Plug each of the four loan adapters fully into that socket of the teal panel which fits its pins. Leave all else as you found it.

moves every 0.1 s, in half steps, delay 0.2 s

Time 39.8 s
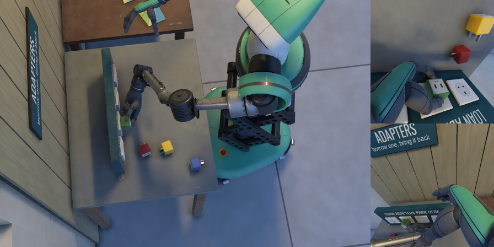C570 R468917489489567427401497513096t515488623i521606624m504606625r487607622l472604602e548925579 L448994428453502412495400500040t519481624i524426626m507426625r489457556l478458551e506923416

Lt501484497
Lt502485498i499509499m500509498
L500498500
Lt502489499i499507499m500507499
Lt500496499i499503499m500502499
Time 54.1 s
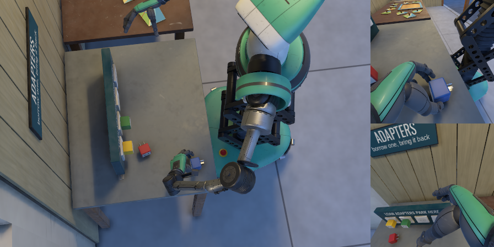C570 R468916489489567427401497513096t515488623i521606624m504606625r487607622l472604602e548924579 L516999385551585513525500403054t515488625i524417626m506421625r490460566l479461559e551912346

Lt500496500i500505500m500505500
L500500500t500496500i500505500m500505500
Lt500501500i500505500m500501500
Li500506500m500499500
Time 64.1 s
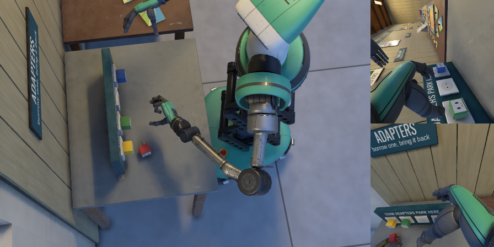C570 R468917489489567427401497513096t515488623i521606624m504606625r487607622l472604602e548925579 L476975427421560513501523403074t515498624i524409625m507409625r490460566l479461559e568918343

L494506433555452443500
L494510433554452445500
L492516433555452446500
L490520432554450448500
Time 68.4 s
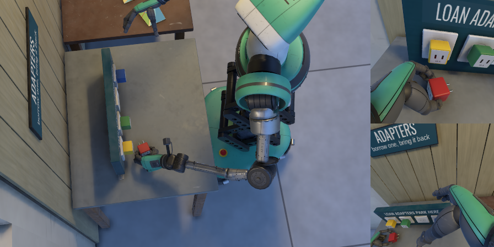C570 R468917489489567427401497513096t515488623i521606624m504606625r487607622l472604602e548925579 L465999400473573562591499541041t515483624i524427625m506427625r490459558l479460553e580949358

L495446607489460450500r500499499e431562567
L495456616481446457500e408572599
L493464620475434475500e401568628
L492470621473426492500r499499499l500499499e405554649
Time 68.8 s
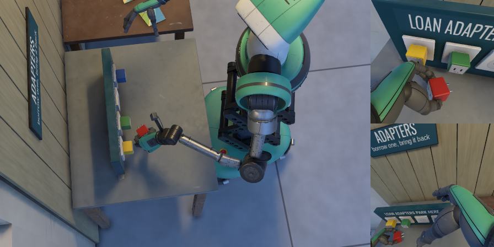C570 R468917489489567427401497513096t515488623i521606624m504606625r487607622l472604602e548925579 L465997421483584552573475564041t515483624i524427625m506427625r490458557l478459551e568961372

L491478614474422510500e423538654
L487484605475424527500e442520649
L481490590482426540500e456504636
L474494575487430548500e463490624
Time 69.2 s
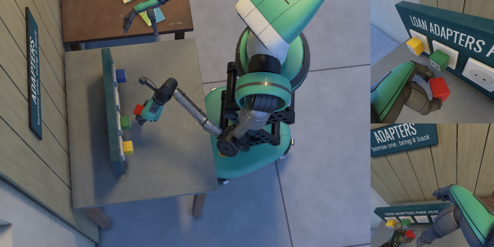C570 R468917489489567427401497513096t515488623i521606624m504606625r487607622l472604602e548925579 L462993442459589520527491596041t515483624i524427625m506427625r490457556l478458551e552969403

L469496551493448542500e466484593
L467498530496470528500e465480554
L478500511499486513500e475486520
L490500501
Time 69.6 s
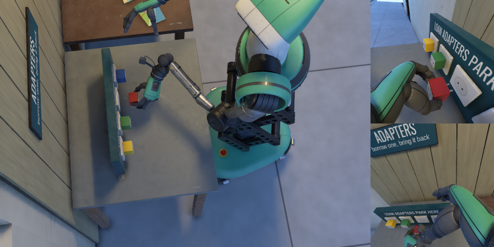C570 R468917489489567427401497513096t515488623i521606624m504606625r487607622l472604602e548925579 L455992453433574493490500599041t515483624i524427625m506427625r490457556l478458551e544966423

L500500500502500501500
hold
hold
L497502498
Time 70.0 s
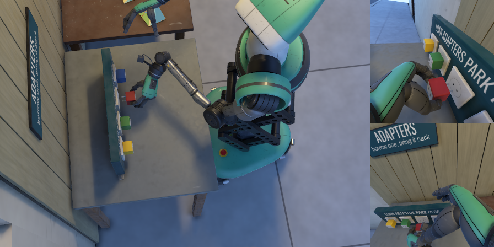C570 R468917489489567427401497513096t515488623i521606624m504606625r487607622l472604602e548925579 L454992454431572492487499599041t515483624i524427625m506427625r490457556l478458551e543965424

L492504498
L491504500
L491504500
L491502500
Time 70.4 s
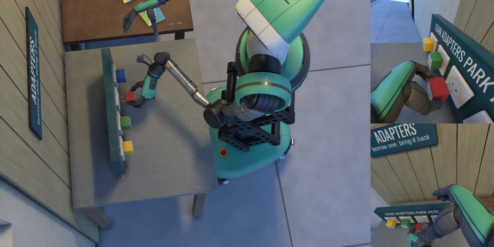C570 R468917489489567427401497513096t515488623i521606624m504606625r487607622l472604602e548925579 L453992454431572492488499599041t515483624i524427625m506427625r490457556l478458551e542965424

L491500500
L489498499
L489498499
L489498499
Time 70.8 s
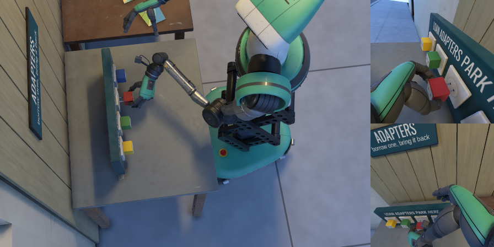C570 R468917489489567427401497513096t515488623i521606624m504606625r487607622l472604602e548925579 L451993453432572492487499599041t515483624i524427625m506427625r490457556l478458551e541964425

L491500500e487492495
L494500499
hold
hold
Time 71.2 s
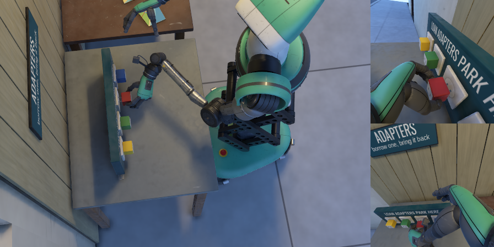C570 R468917489489567427401497513096t515488623i521606624m504606625r487607622l472604602e548924579 L449993453432573492487499599041t514483624i524427625m506427625r490457556l478458551e539963424

hold
L491498500t503473494i499513497m500513496l500500501
L485498498500500500500t505460486i498520494m499520492
L479498500503498499500t506456483i498523493m499522491
L474500501504496500500t507455483i498524493m499523491l501500500e476486505
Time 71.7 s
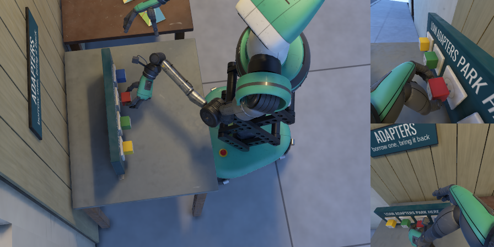C570 R469917489489567427401497513096t515488623i521606624m504606625r487607622l472604602e548925579 L448993453432573492487499599040t513482624i524427625m506427625r490457556l478458551e538963425

L473500503506492501500e473482508
L475498504508490502500e474480510
L469500506508490502500e473476515
L464500507508492502500t508456482e472476517
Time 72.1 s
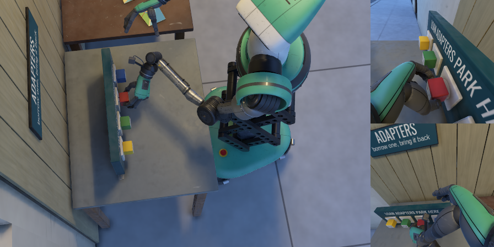C570 R469916489489567427401497513096t515488623i521606624m504606625r487607622l472604602e548925579 L446993453433573491481495598039t511481624i524428625m506426625r490457556l478458551e534960426

L467502506505496503500
L474502506
hold
hold
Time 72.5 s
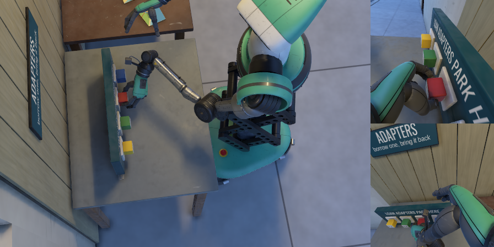C570 R469916489489567427401497513096t515488623i521606624m504606625r487607622l472604602e548925579 L444992453433574490476492597039t507478623i524426626m506423625r490457556l478458551e532958428

L487502502496508503500t511466489i497522494m500524493
L497502501495512502500t510473493i498518496m500520495r500499499
L500502500493512501500t508478495i498515497m500517496
L502502501493510501500t506481496i499513497m499514496
L502502501t504483497i499512498m499512497
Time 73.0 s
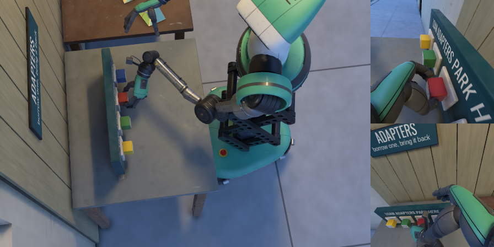C570 R468917489489567427401497513096t515488623i521606624m504606625r487607622l472604602e548925579 L445993453432573491480494598040t510480624i524426626m507424625r490457556l478458551e533959425

Lt502484497i499511498m500511498
L501500503500502500500t501485497i499510498m500510498
Lt501486497i499509498m500509498
Lt500486498
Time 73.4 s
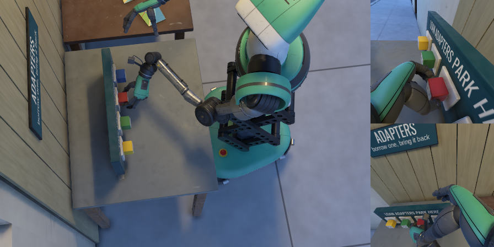C570 R468917489489567427401497513096t515488623i521606624m504606625r487607622l472604602e548925579 L445993453432573491484497599041t512481624i524426626m506425626r490457556l478458551e534960424

Lt500490499i499506499m500506499
Lt500497500i500502500m500502500
L503498502t500501500i500499500m500499500
L505498503i500499500m500499500
L510498503t500502500i500498500m500498500
L525490505t500502500i500498500m500498500
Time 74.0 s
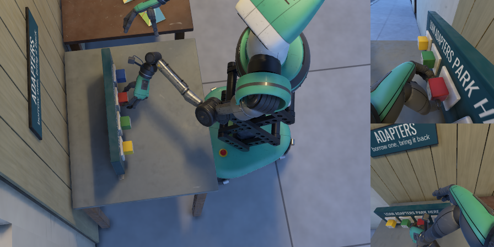C570 R468917489489567427401497513096t515488623i521606624m504606625r487607622l472604602e548925579 L446993453432573491484497599044t512483624i524424626m507423626r490457556l478458551e534960424

L543482506t500505500i500494500m500495500r500501501l500501501
L565472507t502510500i499488499m500490499r500501502l500500503
L584466506501500498500t502513500i499486499m500488499r500502506l500501504
L593470490501510494500t502510500i499491499r500501504l501502506e563534469
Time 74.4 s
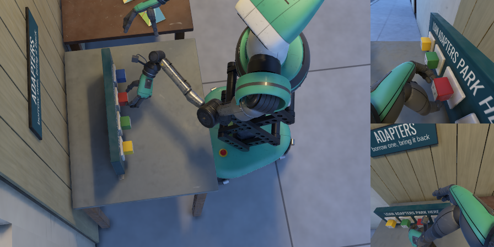C570 R468917489489567427401497513096t515488623i521606624m504606625r487607622l472604602e548925579 L452990454432573492484497599051t512486624i524420626m507419626r490457556l478458551e538963422

L593478469499520490500i500497500r500502506e584540456
L588486446498528487500t501502500r500501505l500501502
L577494436497532485500l500500502e579520412
L556498442495528488500t501500500e573510431
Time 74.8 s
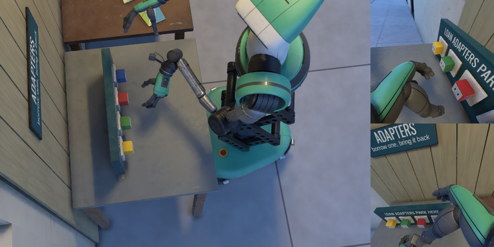C570 R468917489489567427401497513096t515488623i521606624m504606625r487607622l472604602e548925579 L472984451435576499495497600073t514497624i524409625m507409625r490460563l478460557e554971411

L537502459495520493500r500500501e559506460
L518502480r500500501e533504482
L506500494498502499500l501501501e512502495
hold
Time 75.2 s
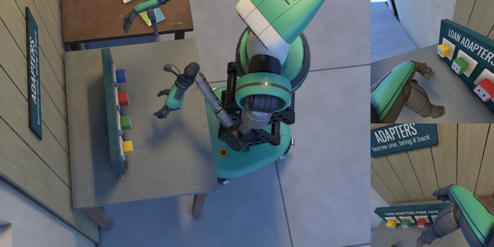C570 R468917489489567427401497513096t515488623i521606624m504606625r487607622l472604602e548925579 L483984441442581508513499599074t515498624i524409625m507409625r490460566l478460559e566972401

hold
hold
hold
hold
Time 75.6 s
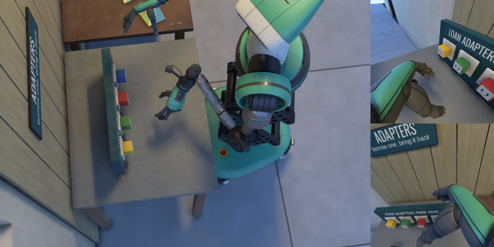C570 R468917489489567427401497513096t515488623i521606624m504606625r487607622l472604602e548925579 L483984440442581508513500599074t515498624i524409625m507409625r490460566l479461560e566972401

hold
hold
hold
hold
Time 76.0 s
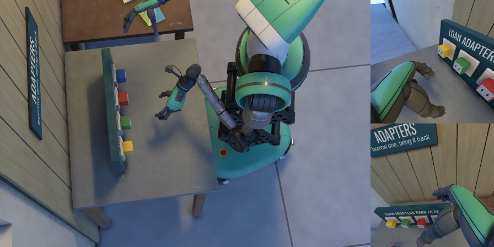C570 R468917489489567427401497513096t515488623i521606624m504606625r487607622l472604602e548925579 L483984440442581508513500599074t515498624i524409625m507409625r490460566l479461560e566972401

hold
hold
hold
hold
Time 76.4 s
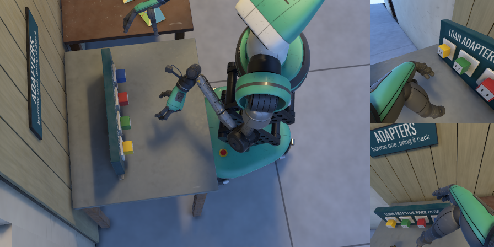C570 R468917489489567427401497513096t515488623i521606624m504606625r487607622l472604602e548925579 L483984440442581508513500599074t515498624i524409625m507409625r490460566l479461560e566972401

done
